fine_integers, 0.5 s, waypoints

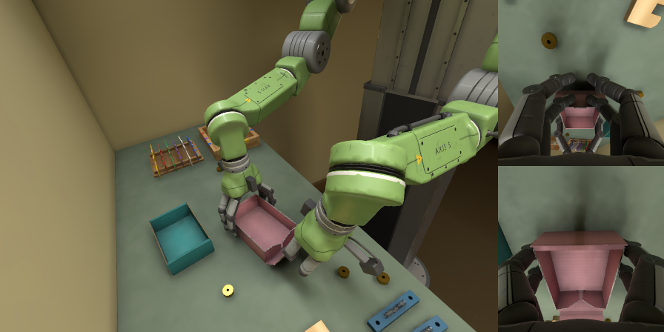R 431 -94 22, -1 11 -99, -100 -5 0, 101, tips 18 -61 147, 18 56 147, -18 56 147, -18 -59 147. L 426 96 62, 2 -31 -95, 100 4 1, 15, tips 18 16 147, 18 -15 146, -18 -16 146, -18 16 147. Base. Camera 639 288 491, -41 -70 -59, -80 58 -13
43130,-9436,2165,-22226,21138,1231,10134,1838,-6122,14733,1842,5613,14703,-1842,5572,14685,-1842,-5945,14657,42569,9590,6185,20061,20869,-3084,1493,1830,1560,14681,1842,-1533,14647,-1842,-1576,14646,-1842,1592,14672,0,0,0

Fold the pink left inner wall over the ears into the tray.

43087,-9452,2090,-22069,21285,1202,8665,1838,-6106,14734,1842,5127,14820,-1842,5062,14737,-1842,-4918,14772,42721,4477,6453,20052,20855,-3120,1498,1831,1567,14613,1842,-1558,14607,-1842,-1516,14651,-1842,1552,14673,9,14,1
